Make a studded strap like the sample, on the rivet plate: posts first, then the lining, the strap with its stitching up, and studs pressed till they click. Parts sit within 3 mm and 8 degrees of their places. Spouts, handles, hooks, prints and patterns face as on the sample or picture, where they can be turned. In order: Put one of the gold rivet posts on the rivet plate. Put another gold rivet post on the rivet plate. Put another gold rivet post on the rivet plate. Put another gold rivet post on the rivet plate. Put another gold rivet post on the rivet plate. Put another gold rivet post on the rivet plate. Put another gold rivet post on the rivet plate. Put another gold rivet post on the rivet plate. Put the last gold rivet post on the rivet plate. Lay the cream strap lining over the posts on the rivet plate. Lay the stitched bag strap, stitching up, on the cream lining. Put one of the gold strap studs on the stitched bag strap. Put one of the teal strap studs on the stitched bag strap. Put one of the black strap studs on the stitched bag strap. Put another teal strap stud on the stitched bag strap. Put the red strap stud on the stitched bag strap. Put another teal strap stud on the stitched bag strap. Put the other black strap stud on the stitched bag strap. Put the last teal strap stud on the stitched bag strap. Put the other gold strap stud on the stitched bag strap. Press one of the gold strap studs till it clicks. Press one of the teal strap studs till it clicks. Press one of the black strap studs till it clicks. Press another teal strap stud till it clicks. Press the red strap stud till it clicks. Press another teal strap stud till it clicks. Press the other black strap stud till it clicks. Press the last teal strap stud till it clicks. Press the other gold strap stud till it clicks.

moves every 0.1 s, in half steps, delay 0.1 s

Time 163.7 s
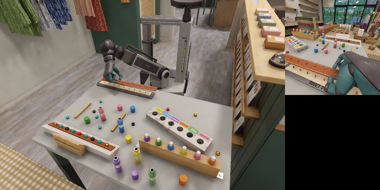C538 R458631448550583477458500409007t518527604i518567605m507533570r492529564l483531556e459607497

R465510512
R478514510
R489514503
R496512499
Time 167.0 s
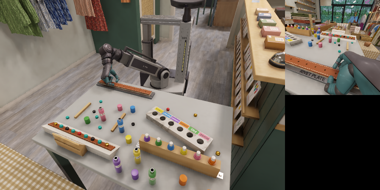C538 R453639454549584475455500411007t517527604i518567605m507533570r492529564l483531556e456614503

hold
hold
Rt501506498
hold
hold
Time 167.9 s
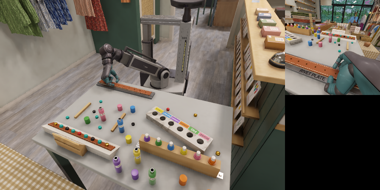C538 R453640454547585476455500411007t518527605i519567605m507533570r492529564l483531556e456614503

R501502496515500528500
R503502497516500530500
R501500499513500528500
R500500497506500517500
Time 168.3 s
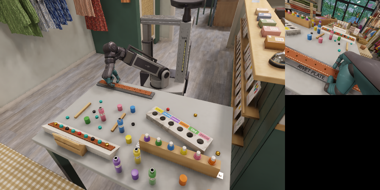C538 R453640454529595486455500411007t518527605i519567605m507533570r492529564l483531556e462610499

R499500499503500506500
hold
hold
Rt500505498i500493497
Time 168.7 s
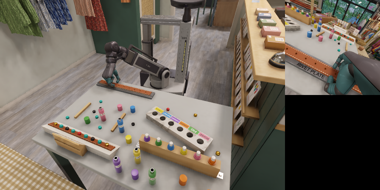C538 R452640454524596488455500411007t518527605i519567605m507533570r492529564l483531556e465609498

Rt500502499i500497499r500500499
Rt500499500i501500500r500500499
Ri500501500r499500500
Ri500501500r499500500
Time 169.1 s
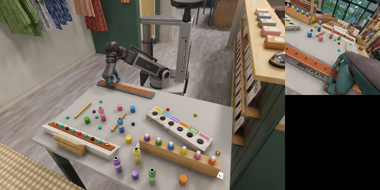C538 R452640454525596488455500411008t518527605i519567605m507533570r492529564l483531556e465609498

Rt500498500i500502500m500500501r500500501l500500501
Rt499496500i499505500m500501508r500501507l500500502
Rt499495500i499506500m500502509r500501506l500500508
Rm500502509r499502509l500500510
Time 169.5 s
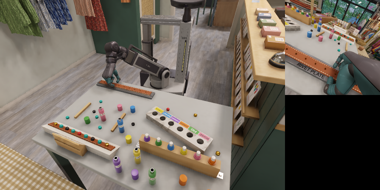C538 R452640454525596488455500411013t517524605i518571605m507533574r492529568l482531558e465609498

Ri499502500m500503508r499502508l500501509
Rm500502507
Rm499501506l500502504
Rr500500501
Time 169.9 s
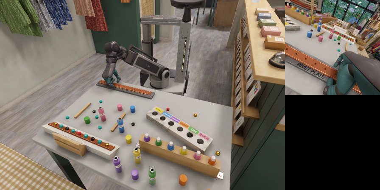C538 R452640454525596488455500411018t517521605i517574605m507536584r491531577l482531568e465609498

Rl500501502
Rm500501501l500500502
hold
R500494497
R500486497
R500482497
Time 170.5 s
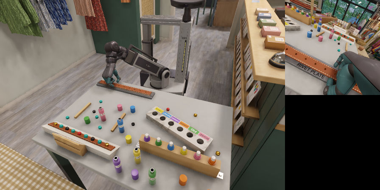C538 R453640454525596488455500411019t517521605i517574605m506536587r491531578l482532570e465609498

R499482499
R499488499
hold
hold
